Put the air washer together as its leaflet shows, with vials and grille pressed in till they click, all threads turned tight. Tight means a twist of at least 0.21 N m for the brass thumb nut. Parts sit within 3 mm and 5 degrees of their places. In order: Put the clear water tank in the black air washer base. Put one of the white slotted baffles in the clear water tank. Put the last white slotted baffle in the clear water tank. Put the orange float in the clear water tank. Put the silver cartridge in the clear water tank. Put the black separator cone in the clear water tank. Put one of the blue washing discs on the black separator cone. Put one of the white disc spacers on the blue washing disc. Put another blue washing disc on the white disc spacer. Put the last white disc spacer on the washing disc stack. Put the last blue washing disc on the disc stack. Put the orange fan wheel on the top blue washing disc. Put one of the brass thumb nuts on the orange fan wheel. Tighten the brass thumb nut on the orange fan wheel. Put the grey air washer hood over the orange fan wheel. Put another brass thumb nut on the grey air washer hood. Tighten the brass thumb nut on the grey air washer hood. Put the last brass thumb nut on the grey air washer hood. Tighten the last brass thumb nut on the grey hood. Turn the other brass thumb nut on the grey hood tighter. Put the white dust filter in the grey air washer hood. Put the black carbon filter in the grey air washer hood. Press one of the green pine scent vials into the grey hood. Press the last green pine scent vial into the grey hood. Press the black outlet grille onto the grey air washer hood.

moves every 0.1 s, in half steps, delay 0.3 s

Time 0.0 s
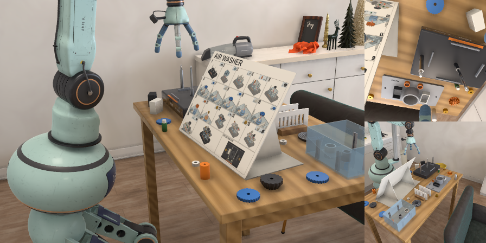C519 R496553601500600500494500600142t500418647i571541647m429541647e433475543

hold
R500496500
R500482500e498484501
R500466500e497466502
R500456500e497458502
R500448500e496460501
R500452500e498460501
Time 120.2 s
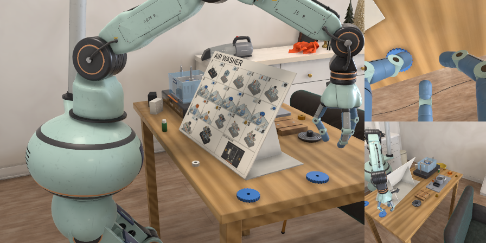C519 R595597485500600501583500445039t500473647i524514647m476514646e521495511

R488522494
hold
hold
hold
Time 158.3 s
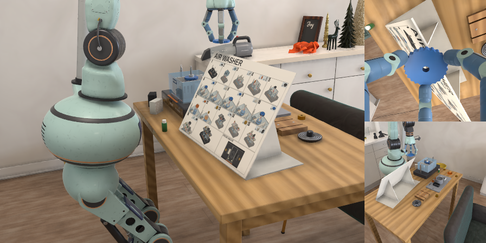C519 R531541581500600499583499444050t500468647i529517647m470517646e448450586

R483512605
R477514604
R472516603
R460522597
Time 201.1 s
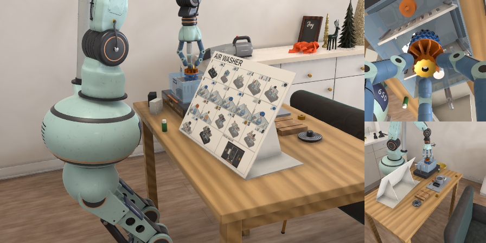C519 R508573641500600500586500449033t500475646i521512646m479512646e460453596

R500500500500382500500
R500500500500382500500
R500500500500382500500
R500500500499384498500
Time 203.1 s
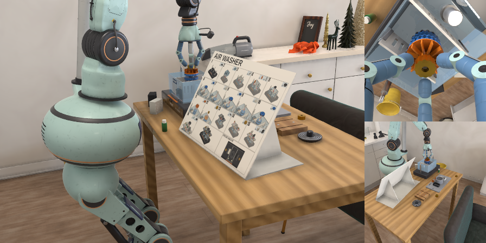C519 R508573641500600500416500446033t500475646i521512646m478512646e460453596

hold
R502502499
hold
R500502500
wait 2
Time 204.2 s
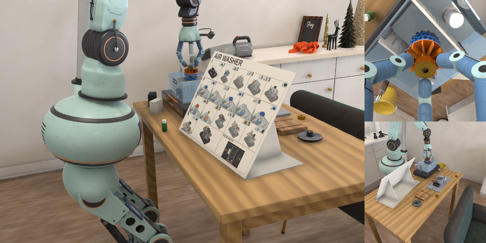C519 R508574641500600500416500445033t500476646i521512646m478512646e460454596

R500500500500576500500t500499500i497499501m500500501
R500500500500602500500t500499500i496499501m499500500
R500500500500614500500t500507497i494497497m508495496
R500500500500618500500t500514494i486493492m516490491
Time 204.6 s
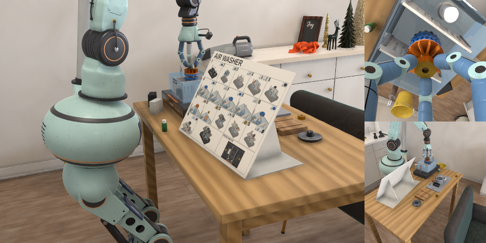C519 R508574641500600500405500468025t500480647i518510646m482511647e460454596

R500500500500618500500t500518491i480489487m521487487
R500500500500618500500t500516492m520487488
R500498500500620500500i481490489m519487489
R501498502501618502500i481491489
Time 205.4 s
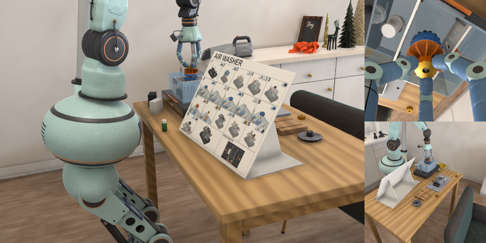C519 R508574641500600500483500599021t500482646i517508646m484511646e460454596

R501498502500618500500
R501498502500616500500
R503498500500620500500
R503498500503620500500
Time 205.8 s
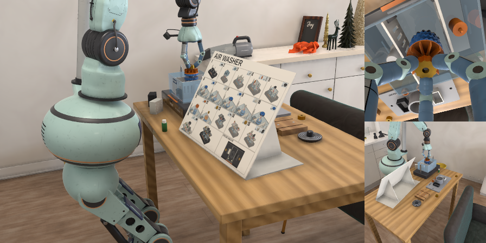C519 R507574641500600500565500576021t500482646i517508646m484511646e460454596

R503498500502618499500i480492489m518487489
R502498499500616500500
R502500499500616500500
R502500499502618499500
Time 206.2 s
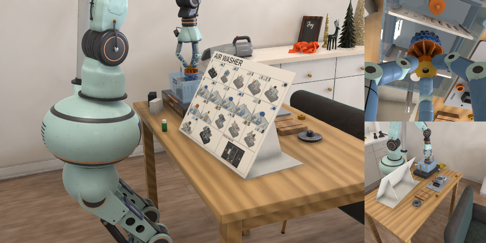C519 R507574641500600500599500487021t500482646i517508646m484510646e460454596

R502498499502620499500
R502498499500618500500
R502500499500616500500
R502498499500616500500
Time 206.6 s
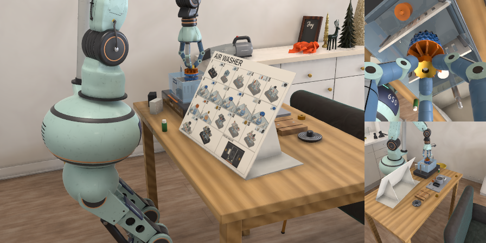C519 R507574642500600500562500422021t500482646i517509646m484510646e460454596

R502498499500618500500
R502500499500610500500
R499498498500568500500
hold
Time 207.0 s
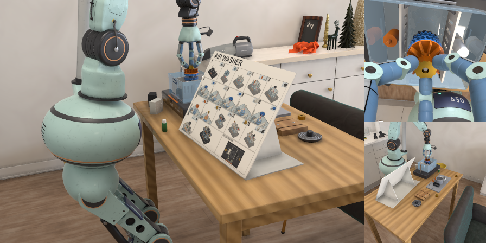C519 R508574642500600500480500402021t500482646i516509646m484510646e460454596

Rt500514494i484494492m516489491
Rt501512495i486495493m514490492
Rt500509497i490497496m510493495
R500500500500496500500t500503499i496499499m504498499
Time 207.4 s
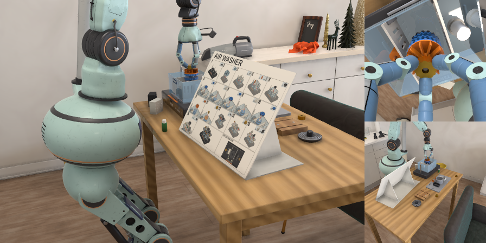C519 R508574642500600500442500418021t500482646i517509646m484510646e460454596

R500500500500490500500t500499500i501500500m499501500
R500500500500476500500t500497500i502501500m498501500
R500500500499458498500t500496499i503502499m497502499
R500500500499428498500
R500500500500400500500
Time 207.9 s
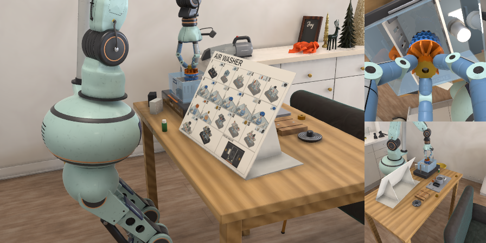C519 R508574642500600500447500415025t500480647i518510647m482511647e460454596

R500500500500388500500t500499500m499501500
R500500500500386500500t500499501i501501501m499500501
R500500500500386500500t500498501i501501501
R500500500500386500500
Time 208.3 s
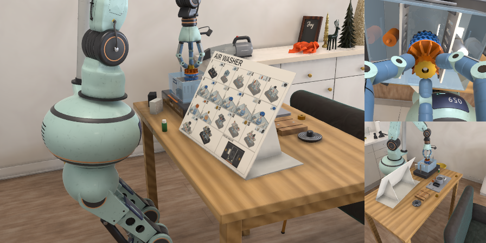C519 R508574642500600500504500400031t500477646i520511646m480512646e460454596

R500500500500384500500
R500500500500384500500
R502500499498386501500
R502500499497386500500
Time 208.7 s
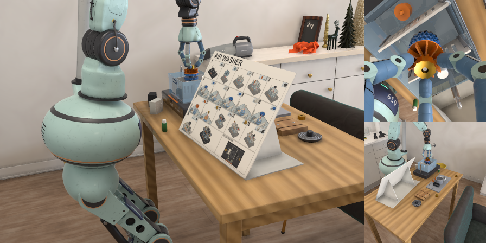C519 R508574642500600500579500438033t500475647i521512647m479512647e460454596

R500500500500384500500
R498500501500384500500
R500500500500388500500
R500500500500386500500
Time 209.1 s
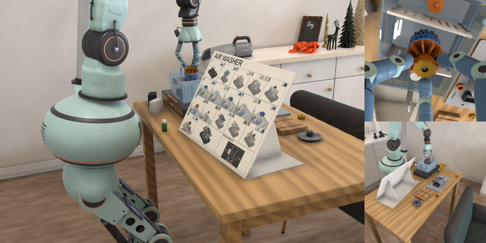C519 R508574641500600500598500519033t500475647i521512647m479512647e460454596

R500500500500386500500
R500500500499394498500
R500500500499434498500
R500500500500478500500
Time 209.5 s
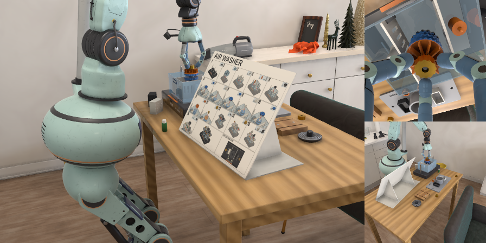C519 R508574641500600500550500587033t500475647i521512647m479512647e460454596

hold
hold
R500500500500504500500t500505500i496497500m505497500
R500500500500510500500
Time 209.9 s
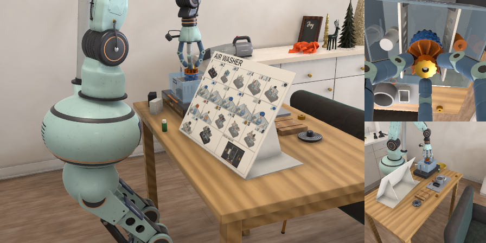C519 R508574641500600500511500599033t500475647i521512647m479512647e460454596

R500500500500526500500t500505500i495497500m505497500
R500500500500542500500t500505500i495497500m505497500
R500500500500558500500t500503499i495498498m504497498
R500500500500570500500t500509495i488494493m512492493
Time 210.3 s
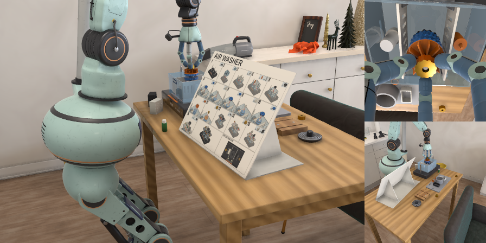C519 R508574641500600500517500599026t500479647i519510647m482510647e460454596

R500500500500568500500t500515492i481490488m519488488
R500500500500564500500t500516492i479489488m520488487
R500498500501560502500t500513494i483491491m517490490
R500498500501558502500t500511495i486493493m513492492
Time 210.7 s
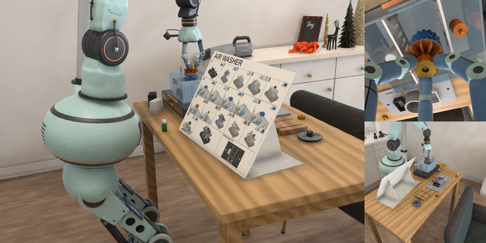C519 R508574641500600500558500581022t500481646i517509646m484510647e460454596

R500498500500560500500
R500498500500560500500
R500498500500560500500
R500498500500558500500
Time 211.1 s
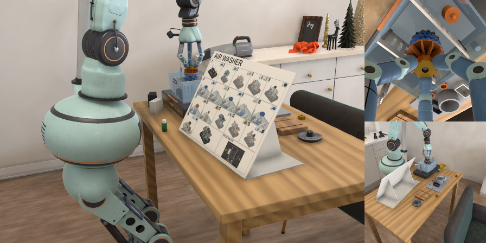C519 R508574641500600500588500547022t500481646i517509646m484509646e460454596

R500498500500560500500
R500498500502560499500
R500498500502560499500
R500498500500558500500
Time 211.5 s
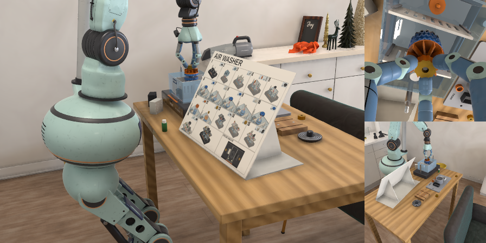C519 R508574641500600500600500504022t500481646i517509646m484509646e460454596

R501498502500560500500
R501498502500560500500
R500498500500558500500t500512495i485493492m515491492
R500498500500558500500t500513494i483492491m517489491
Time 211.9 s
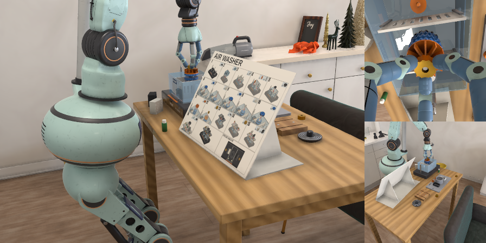C519 R508574641500600500592500460022t500481646i517509646m484509646e460454596

R500498500500560500500t500511495i486493493m514491493
R502498499500560500500
R502498499500560500500
R500498500500558500500t500512495m515491492
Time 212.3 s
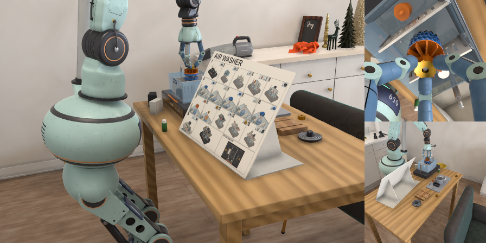C519 R508574641500600500562500421022t500481646i517510646m484509646e460454596

R500498500500560500500t500513494i484491491m518490490
R500498500500560500500t500512495i485493493m515490492
R503498500500560500500t500514494i482493491m516488491
R503498500500560500500t500515493i479493489m517486489
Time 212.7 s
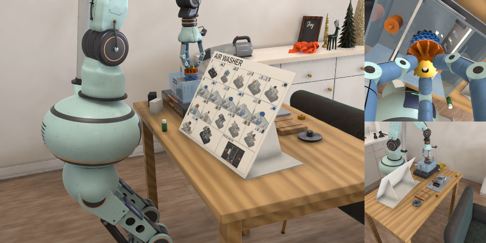C519 R507574641500600500527500404022t500481646i517509646m484510646e460454596

R502498499500560500500t500516492i478494488m518483487
R500498500499560498500i478495489
R500498500499560498500i478496489m516481487
R500498500500556500500i478497490m515479488
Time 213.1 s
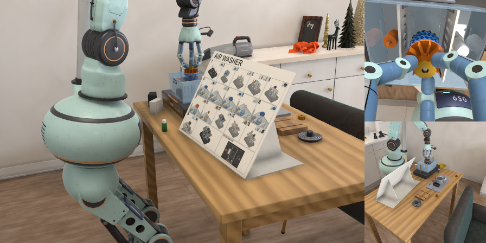C519 R508574641499600500482500402022t500481646i518506646m486513647e460454596

R502498499500536500500i477499490m514478488
hold
Ri477501490m513476488
hold
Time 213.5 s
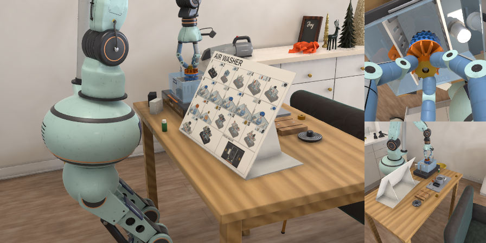C519 R508574642500600500444500417021t500482646i518504646m487514646e460454596

Rt500512495i484498493m513483491
R498498501502498499500t500504498i494500498m504494497
R498498501502492499500t500499500i501500500m499501500
R498500501500476500500t500497500i503501500m497501500
R498500501500456500500t500496500i504502500m496502500
R500500500500428500500
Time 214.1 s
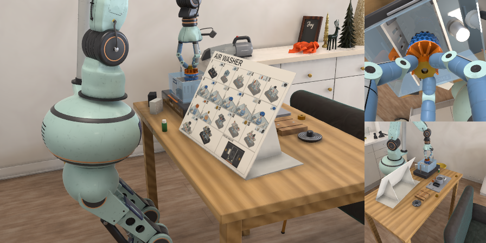C519 R508574641500600500443500418022t500481646i517504646m486514647e460454596

R500500500500406500500
R500500500500394500500i501503500m498499500
R500500500500392500500t500499500i500504500m497497500
R499500498499390498500i500504501
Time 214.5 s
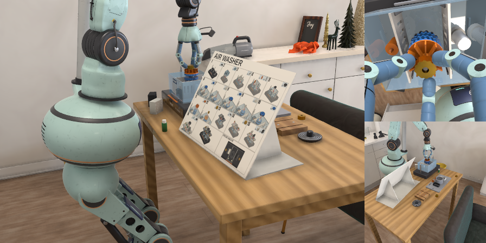C519 R508574642500600500474500403030t500477646i521506646m483516647e460454596

R500500500499390498500i500503501m498498500
R500500500498388501500m499499500
R500500500498390501500i500502500m499499500
R500500500500392500500i500501500
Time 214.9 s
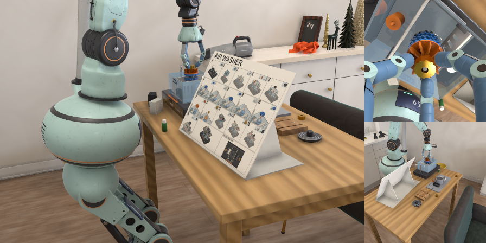C519 R508574641501600500560500420033t500476646i522510646m479514647e460454596

R500500500500396500500
R500500500500438500500
R500500500500476500500
hold
